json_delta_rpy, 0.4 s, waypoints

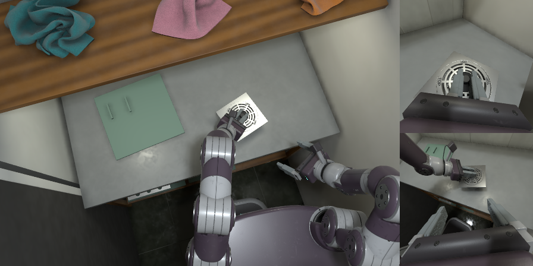R 306 -146 247, 56 39 -73, 58 -82 0, 94. L 521 -48 88, 56 -63 -54, -75 -67 0, 18. Base. Camera 162 193 1356, 24 -5 -97, -19 -98 0

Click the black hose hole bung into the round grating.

{"right": {"position": {"x": 0.4, "y": -0.2, "z": -0.2}, "rotation": {"roll": -0.1, "pitch": 0.0, "yaw": 0.0}}, "left": {"position": {"x": 1.0, "y": -0.4, "z": -0.5}, "grip": 0.47}, "base": {"forward": -0.1, "left": -0.1, "turn_left": 0.0}}
